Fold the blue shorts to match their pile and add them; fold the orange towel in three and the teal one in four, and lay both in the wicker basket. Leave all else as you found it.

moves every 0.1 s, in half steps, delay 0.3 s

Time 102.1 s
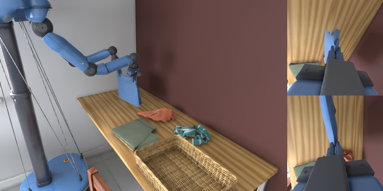C524 R479632628495590544574474562007e410590567 L447633665520597517574474562008e359595644

hold
hold
L499498502
hold
hold
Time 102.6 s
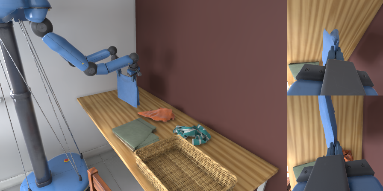C524 R478632628495589545574474562007e410590567 L447633665520597517574474562008e358595644

hold
hold
hold
hold
hold
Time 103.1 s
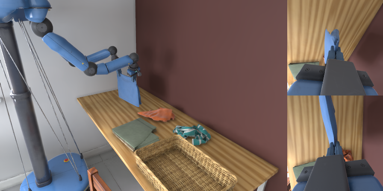C524 R478632628495589545574474562007e410590567 L447633666520597517574474562008e359595644

hold
hold
hold
hold
hold
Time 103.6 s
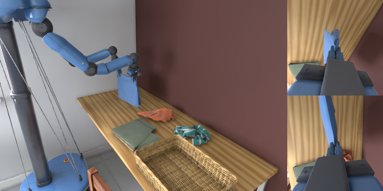C524 R478632628495589545574474562007e410590567 L447633666520597517574474562008e359595644

hold
hold
hold
hold
hold
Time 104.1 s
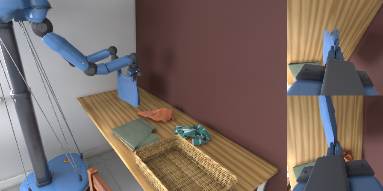C524 R478632628495589545574474562007e410590567 L447633666520597517574474562008e359595644

hold
hold
hold
hold
hold
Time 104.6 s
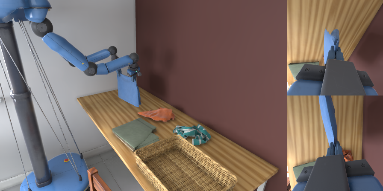C524 R478632628495589545574474562007e410590567 L447633666520597517574474562008e359595644

hold
hold
hold
hold
hold
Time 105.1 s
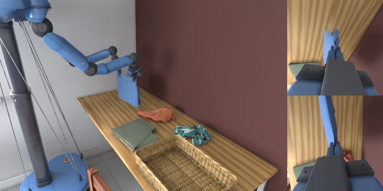C524 R478632628495589545574474562007e410590567 L447633666520597517574474562008e359595644

hold
hold
hold
hold
B500496500
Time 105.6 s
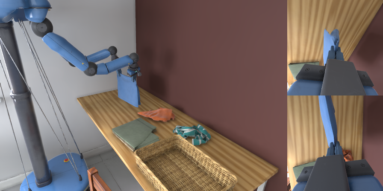C524 R478632628495589545574474562007e410590567 L447633666520597517574474562008e359595644

B500488500
L499498498 B500479500
B500472501
B500464501
B500458500
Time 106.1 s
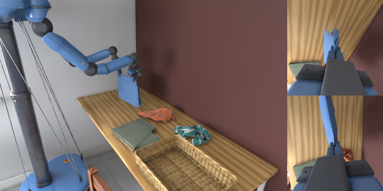C524 R480632625495590544574474562007e412590563 L449633663520597516574474562008e361595640

B500452500
B500449500
B500445501
B500444501
B500443501
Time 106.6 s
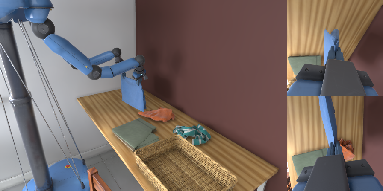C524 R492632603495589544574474562007e424590542 L461633640520597517574474562008e372595618

B500443500
B500444500
B500447501
B500451501
B500456500
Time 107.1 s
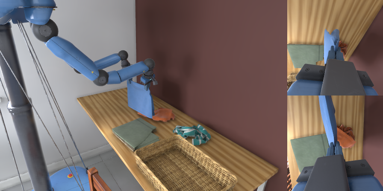C524 R507632575495589545574474562007e439590514 L476633612520597517574474562008e387595591

B500463500
B500470501
B500477500
B500484500
B500492500
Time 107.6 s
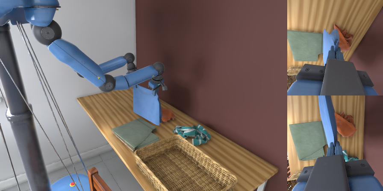C524 R519632554494589545574474562007e450590494 L487633592519597517574474562008e398595570

hold
hold
hold
hold
hold
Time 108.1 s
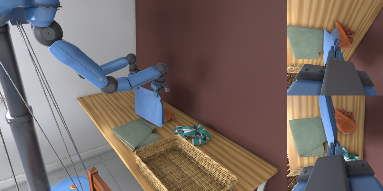C524 R520632551495589545574474562007e452590490 L489633588520597517574474562008e400595566

hold
hold
hold
hold
hold
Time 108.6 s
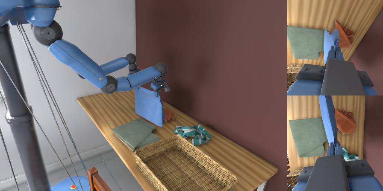C524 R521632551495589545574474562007e452590490 L489633588520597517574474562008e400595566

hold
hold
hold
hold
hold
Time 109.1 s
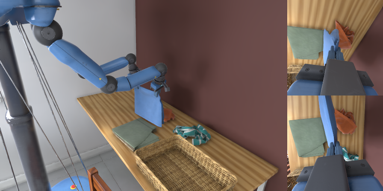C524 R520632551495589544574474562007e452590490 L489633589520597517574474562008e400595567

hold
hold
hold
hold
hold
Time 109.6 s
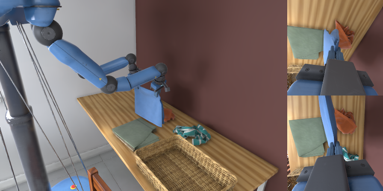C524 R520632551495589544574474562007e452590490 L489633589520597517574474562008e400595566

hold
hold
hold
hold
hold
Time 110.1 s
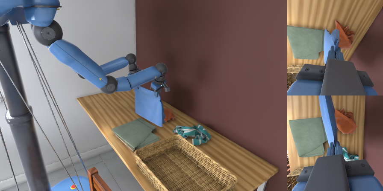C524 R520632551495589545574474562007e452590490 L489633589520597517574474562008e400595566

hold
hold
R506502493 L506502493
R513506485 L512506487
R519510476 L519510478
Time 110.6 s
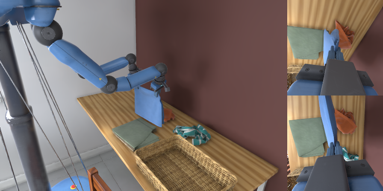C524 R520632551495589545574474562007e452590490 L489633589520597517574474562008e400595566

R520518472 L522516473
R516524471 L516522471501500498500
R506526473501500498500 L505526474501500496500
R490526476501502496500 L490526476503500497500
R477524479502500494500 L475524478503500497500
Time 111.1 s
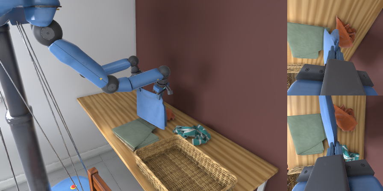C524 R525637545494589545574474562007e455589488 L494638583520597517574474562008e403593564

R471520479504500495500 L468522481504500495500
R469520479503500497500 L468522481504500495500
R472524480503500497500 L472522480503500497500
R476526481503500497500 L475526478503500497500
R476528481504498495500 L477528479503500497500
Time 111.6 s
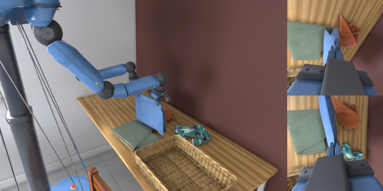C524 R519644539498588547573470561007e447597482 L488645577524595520573469561008e395599561

R476528481 L476528481503500497500
R476528481503500497500 L476526483504498495500
R476528481504500495500 L476528481
R475528478 L476528481503500497500
R476528481503500497500 L476528481504500495500
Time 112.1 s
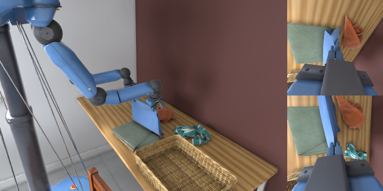C524 R513652534501587550572465560007e437603477 L482653571527594522572465560008e386604558

R476530481504500495500 L474528480504500495500
R476528481504500495500 L476528481504500495500
R476528481503500497500 L478528481
R476528481504500495500 L476528483503500497500
R476528481504500495500 L476528483504500495500
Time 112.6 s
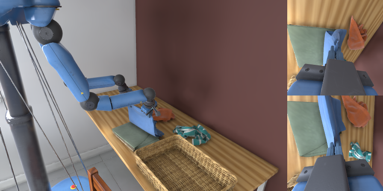C524 R506660528504585552571461559007e428607473 L475661566531592525571460559008e377607556

R476530481504500495500 L476530481504500495500
R476528481504500495500 L478528481504500495500
R476528481503500497500 L478528481504500495500
R478530481503500497500 L476528483503500497500
R476530481504500495500 L476530483503500497500
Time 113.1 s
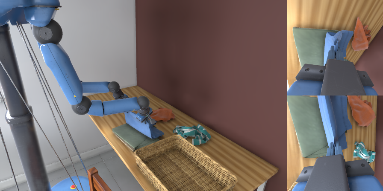C524 R500668523508583555569456557007e419610469 L469669560534590528569456557008e370610555

R478528481504500495500 L478530481504500495500
R478528481504500495500 L478528481504500495500
R476530481504500495500 L478528483504500495500
R476530481504500493500 L476530483506500493500
R478530481504500493500 L478530483506500493500
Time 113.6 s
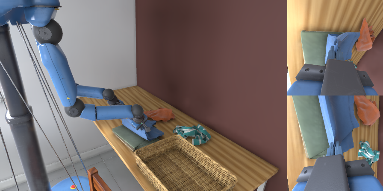C524 R494676517511581558567451556007e411612466 L463678555538587531567451556008e364611554

R480528482504502495500 L478528481504500495500
R478530483504500495500 L478530481504500495500
R480530484506500493500 L478530483505500495500
R483524485 L483522487504500495500
R488516490501500496500 L488514490501500496500
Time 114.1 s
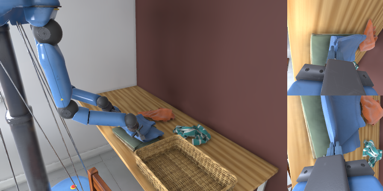C524 R488685512515578561565446553007e404613464 L457686550542584535565445553008e360612554

R493506494 L493510494501500498500
R497502497 L496506499
hold
hold
hold
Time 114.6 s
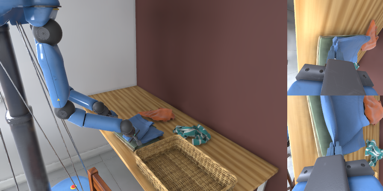C524 R485689510518576562563443552007e401613464 L454690548545582536563442552008e358612553

L499500502
hold
R500500500500500500513 L499502502500500500512
R498500499 L498502499
R497500497500500500523 L496500499501500502523
R497498497 L496498499
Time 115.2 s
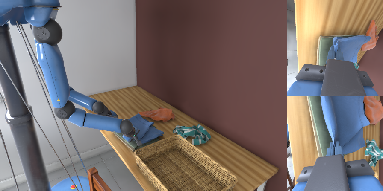C524 R485689510518576562563443552007e401613464 L454690548545582536563442552008e358612553

R490496491499500502508 L490496491498500501530
R478496481494500507500 L478496481494500507500
R469496477491502510500 L469496477491500510532
R466496474490502512500 L466496474490500512500
R465494471490502514503 L466494474490502514529
